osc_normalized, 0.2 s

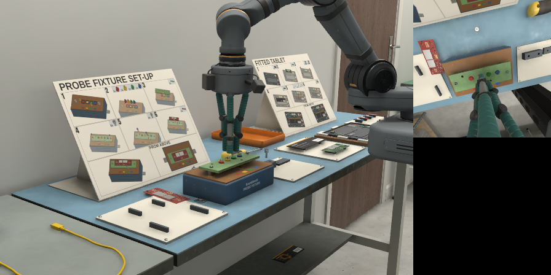R 397 424 108, 0 0 -100, 50 -87 0, 14. Base. Camera -336 1474 429, 59 -77 -23, -79 -61 1

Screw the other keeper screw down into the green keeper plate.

[-0.001, -0.082, 0.000, 0.004, 0.008, 0.662, 0.79, 0.000, 0.000, 0.000]
